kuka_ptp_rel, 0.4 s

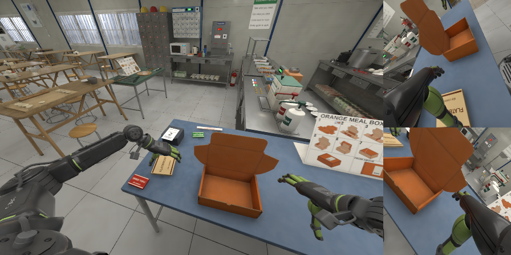R joints 42 80 -50 137 57 -60 40, 377 -254 158, -1 0 -100, 94 34 0, 96, tips 15 -36 106, 21 130 107, 4 130 108, -13 131 104, -31 125 83. L joints 37 62 -41 101 91 -64 -40, 447 267 98, -1 0 -100, -43 90 0, 96, tips 15 23 118, 21 -119 116, 4 -119 118, -12 -119 114, -28 -112 97. Torso joints 443. Base. Camera 105 25 626, 76 23 -61, 29 -96 0

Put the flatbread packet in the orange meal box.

R: PTP_REL {A1 0.03, A2 -0.12, A3 -0.01, A4 -0.14, A5 0.04, A6 -0.05, A7 -0.09}
L: PTP_REL {A1 -4.25, A2 0.48, A3 -0.15, A4 8.11, A5 -33.94, A6 5.71, A7 55.79}
L: SET_thumb({thumb_x -2.2, thumb_y 1.6, thumb_z -2.4})
L: SET_index({index_x 0.8, index_y -3.2, index_z -3.3})
L: SET_middle({middle_x 0.0, middle_y -3.2, middle_z -3.3})
L: SET_ring({ring_x 0.0, ring_y -3.0, ring_z -2.3})
L: SET_little({little_x -0.1, little_y -1.2, little_z -0.8})
